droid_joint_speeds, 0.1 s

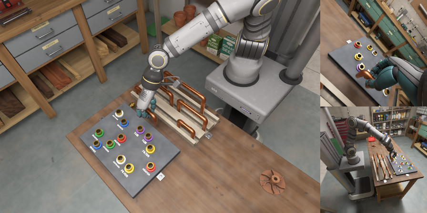R joints -26 20 -51 110 44 37 -52, 488 -102 110, -15 0 -99, 99 2 -15, 10, tips 13 27 104, 18 50 105, 4 49 104. Torso joints 535. Base. Camera 748 269 768, -37 -45 -81, -71 70 -6

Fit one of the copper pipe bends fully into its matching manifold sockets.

[0.18, 0.39, 0.16, -0.43, 0.18, 0.12, 0.06, 1.00, 0.000, 0.000, 0.000, 0.000, 0.000, 0.000, 0.000, 0.000, 0.000, 0.000, 0.000, 0.000, 0.00]
